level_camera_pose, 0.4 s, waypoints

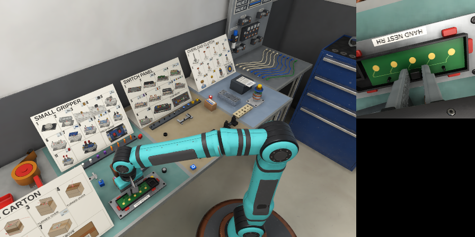R -201 941 561, 0 100 0, -75 0 -66, 21. Base. Camera 975, 0 67 74, 100 0 0
R450735390500600500425500434021 B500500500

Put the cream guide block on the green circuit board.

R450722391500600501426500433023
